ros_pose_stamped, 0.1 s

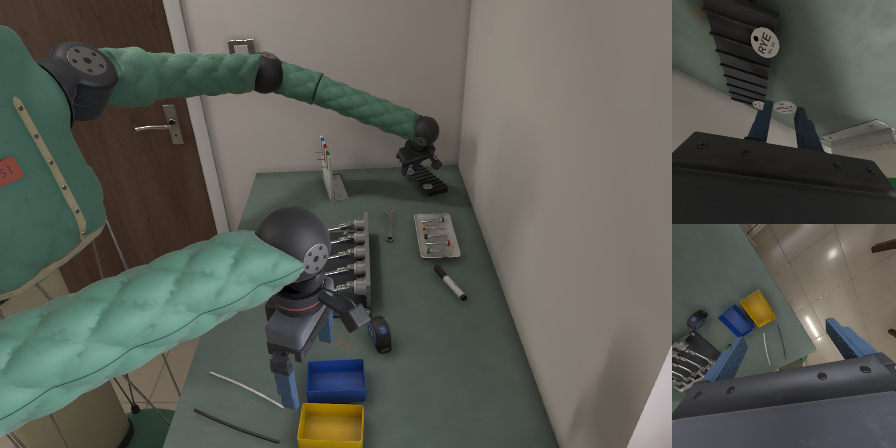R 765 -123 332, 0 0 -100, 0 -100 0, 110. L 637 927 81, -31 40 -86, -70 -71 -8, 31. Base. Camera 1006 -537 883, -34 76 -56, 93 37 -6
right_pose: {position: {x: 0.7649, y: -0.1228, z: 0.3321}, orientation: {x: 1.000, y: 0.000, z: -0.001, w: 0.000}}
right_gripper: {position: 0.1100}
left_pose: {position: {x: 0.6368, y: 0.9270, z: 0.0812}, orientation: {x: -0.898, y: 0.354, z: 0.225, w: 0.135}}
left_gripper: {position: 0.0312}
base: {forward: 0.0000, left: 0.0000, turn_left: 0.000}

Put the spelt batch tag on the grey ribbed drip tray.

right_pose: {position: {x: 0.7647, y: -0.1230, z: 0.3322}, orientation: {x: 1.000, y: 0.000, z: 0.000, w: -0.001}}
left_pose: {position: {x: 0.6485, y: 0.9483, z: 0.0793}, orientation: {x: -0.882, y: 0.374, z: 0.257, w: 0.127}}
left_gripper: {position: 0.0273}
base: {forward: 0.0001, left: -0.0001, turn_left: 0.000}
